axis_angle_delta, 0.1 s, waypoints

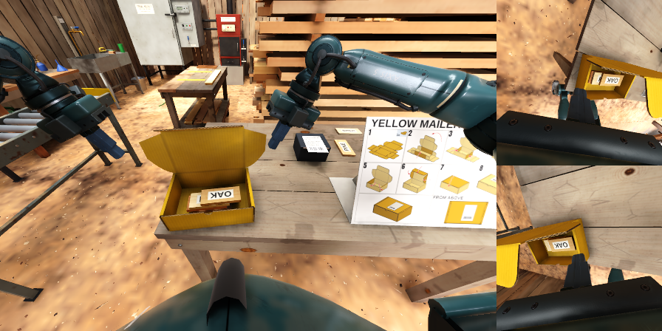R 475 -106 204, -1 39 -92, 3 -92 -39, 0. L 463 284 208, 1 -37 -93, 1 -93 37, 0. Base. Camera 113 -7 450, 75 -6 -66, -9 -100 0

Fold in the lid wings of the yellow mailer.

right position: 5.0 -0.6 -1.2; rotation: -0.96 -0.19 -0.19 0.2; gripper: 0.0
left position: 5.0 0.8 -1.3; rotation: 0.64 0.03 0.77 0.5; gripper: 0.0
base: 0.0 0.0 0.0
